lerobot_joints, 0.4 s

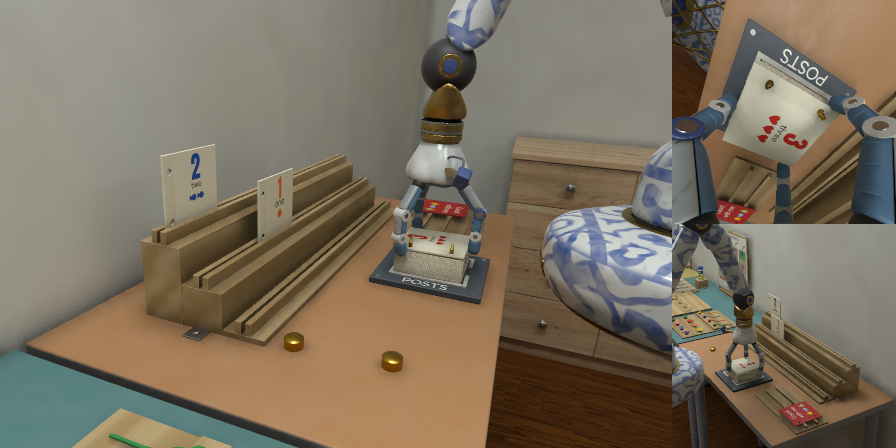R joints 11 24 13 133 -14 24 13, 387 1 56, -1 0 -100, 100 1 -1, 113, tips 0 -65 147, 56 31 146, -56 31 147. Torso joints 499. Base. Camera 277 701 301, 34 -89 -31, -93 -37 5
{"j1.pos": 11.1, "j2.pos": 24.3, "j3.pos": 12.7, "j4.pos": 133.4, "j5.pos": -13.7, "j6.pos": 23.7, "j7.pos": 12.8, "grip.pos": 79, "thumb_x.pos": 0.0, "thumb_y.pos": -65.2, "thumb_z.pos": 147.4, "index_x.pos": 56.3, "index_y.pos": 31.0, "index_z.pos": 146.4, "middle_x.pos": -55.8, "middle_y.pos": 31.0, "middle_z.pos": 146.7, "t1.pos": 498.6, "forward.pos": 0.0, "left.pos": 0.0, "turn_left.pos": 0.0}

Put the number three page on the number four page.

{"j1.pos": 11.0, "j2.pos": 24.5, "j3.pos": 12.6, "j4.pos": 133.4, "j5.pos": -13.8, "j6.pos": 23.6, "j7.pos": 12.9, "grip.pos": 84, "thumb_x.pos": 0.0, "thumb_y.pos": -69.1, "thumb_z.pos": 147.2, "index_x.pos": 58.9, "index_y.pos": 32.2, "index_z.pos": 146.2, "middle_x.pos": -59.0, "middle_y.pos": 32.4, "middle_z.pos": 146.6, "t1.pos": 498.6, "forward.pos": 0.0, "left.pos": -0.2, "turn_left.pos": 0.0}
